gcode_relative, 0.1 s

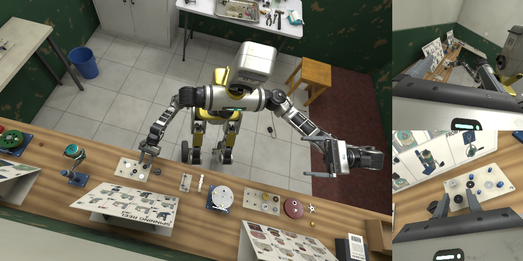R 294 -448 56, 72 -33 -62, -41 -91 0, 40. L 415 166 546, -11 -98 -15, -98 8 19, 110. Base. Camera 625 -291 1161, -44 11 -89, 4 99 11

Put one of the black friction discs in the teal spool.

T1 G91 G1 X1.9 Y0.2 Z-6.1
